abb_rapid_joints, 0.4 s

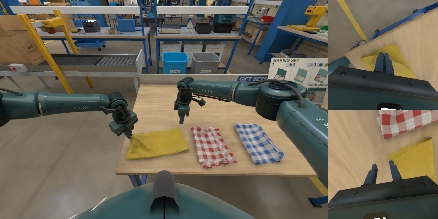R joints 84 14 -106 60 -86 72 -41, 567 -93 66, 0 1 -100, -100 5 0, 34. L joints 87 38 -109 97 -95 68 -69, 459 171 60, 0 -2 -100, 78 -63 1, 3. Torso joints 423. Base. Head 0 43. Camera 112 0 556, 73 0 -68, 0 -100 0
T_ROB_R: MoveAbsJ [84.5,14.2,-105.7,60.0,-85.8,72.2,-41.4], vmax, fine, tool0;
T_ROB_R: g_MoveTo 33.8;
T_ROB_L: MoveAbsJ [86.7,38.4,-109.4,97.2,-94.9,68.5,-68.8], vmax, fine, tool0;
T_ROB_L: g_MoveTo 2.8;
Set_torso [422.9];
Set_base [0.0,0.0,0.0];
Set_head [0.0,42.9];

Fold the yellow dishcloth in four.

T_ROB_L: MoveAbsJ [85.0,33.3,-108.6,89.4,-93.9,68.4,-71.3], vmax, fine, tool0;
T_ROB_L: g_MoveTo 4.6;
Set_base [0.0,-0.1,0.0];
Set_head [0.1,42.9];
